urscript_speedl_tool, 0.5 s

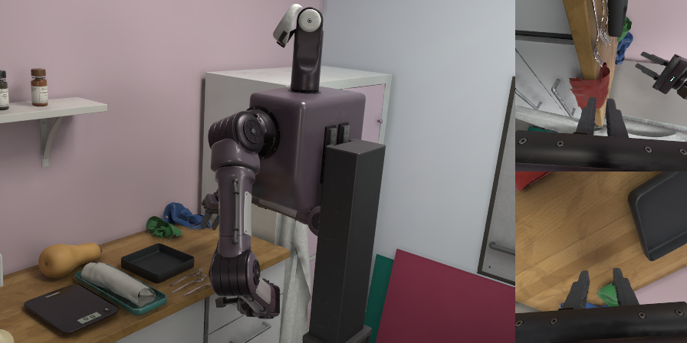R -125 717 1802, -39 89 24, -83 -23 -50, 33. L -9 795 1541, -25 21 94, -5 -98 20, 14. Base. Camera 1708, 2 27 96, 100 -6 0

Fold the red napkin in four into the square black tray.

speedl(in_tool([0.043, -0.006, -0.006, -0.02, 0.12, 0.36]), a=5) # right
rq_move(171) # right
speedl(in_tool([0.000, 0.000, 0.000, 0.00, 0.00, 0.00]), a=5) # left
rq_move(223) # left
set_base([0.000, 0.000, 0.000])
